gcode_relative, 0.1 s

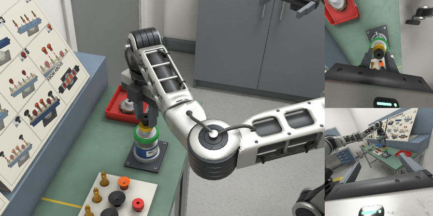R 377 -181 261, 18 98 -7, 98 -18 -6, 110. L 496 303 132, 0 0 -100, -99 13 0, 35. Base. Camera 34 909 807, 43 -63 -65, -82 -57 1

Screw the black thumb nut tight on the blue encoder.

T2 G91 G1 X0.0 Y0.0 Z0.0 A0.0 B0.0 C12.6 S34.7
